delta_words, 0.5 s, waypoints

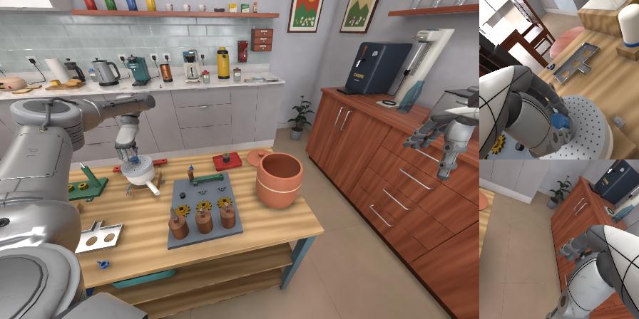R 436 236 310, 0 100 0, 31 0 95, 104, tips 9 -10 133, 25 112 135, 7 113 135, -11 113 131. L -466 447 568, 1 100 0, -1 0 100, 19, tips 16 -34 133, 25 -67 134, 4 -72 135, -12 -46 60. Base. Head 18 38. Camera 609, 0 62 78, 100 0 0

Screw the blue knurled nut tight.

R right 1 near 1 tipaway 0 L right 2 up 5 near 1 cw 1 open 2t500502500i500498500m498500500r500500500 B500500500
